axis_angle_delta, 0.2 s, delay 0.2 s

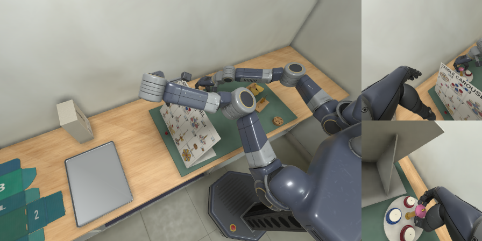R 678 -31 110, 0 1 -100, 92 39 0, 32, tips 15 23 125, 24 70 125, 6 71 125, -10 42 56, -22 42 50. L 601 290 418, 2 -23 -97, -93 35 -10, 96, tips 15 12 123, 21 -106 124, 4 -106 125, -13 -107 122, -28 -104 102. Base. Camera 198 537 981, 39 -33 -86, -60 -80 4

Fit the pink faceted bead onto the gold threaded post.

right position: -0.1 -0.3 2.0; rotation: -0.46 0.86 -0.22 0.1; gripper: 4.5; thumb: 0.0 -0.7 0.0; index: 0.0 0.8 0.0; middle: 0.0 0.7 0.0; ring: 0.0 0.0 0.3; little: 0.0 -0.1 0.3
left position: 0.0 0.0 0.0; rotation: 0.90 0.44 -0.04 0.1
base: 0.0 0.0 0.0
